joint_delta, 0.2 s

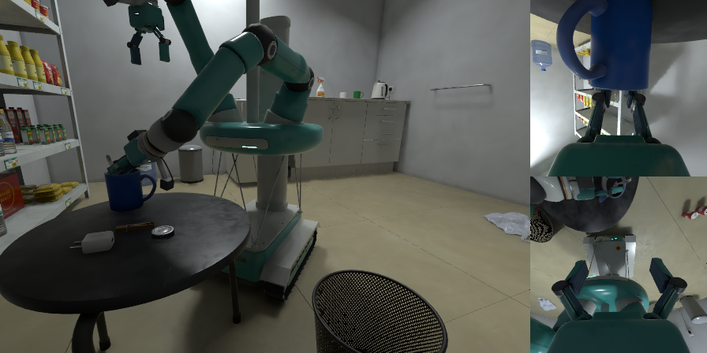R joints -23 26 91 -19 72 31, 475 -94 841, 0 0 -100, 0 -100 0, 96. L joints -3 78 65 59 49 50, 600 -93 571, 3 -87 -49, 100 4 0, 22. Torso joints 322. Camera 989 493 709, -88 -41 -25, -42 91 1

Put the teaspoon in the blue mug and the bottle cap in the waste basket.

L512458534488510504500
